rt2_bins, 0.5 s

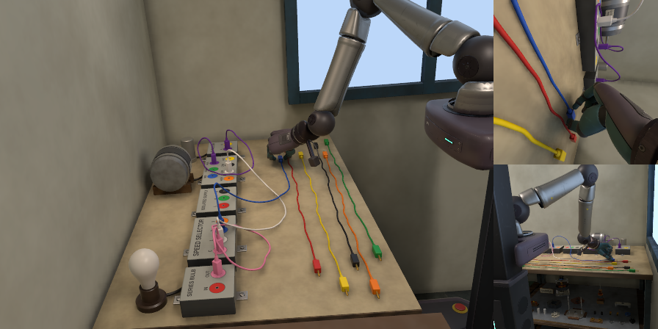R 492 -349 15, -1 -72 -70, 100 -2 0, 11, tips 16 28 124, 15 65 125, 7 43 74, -10 41 66, -21 39 60. Base. Camera 600 985 580, 0 -92 -40, -100 3 -8

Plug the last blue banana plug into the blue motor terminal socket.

0 128 128 128 127 128 128 243 127 132 128 128 124 128 128 128 128 128 128 128 128 128 128 128 128 128
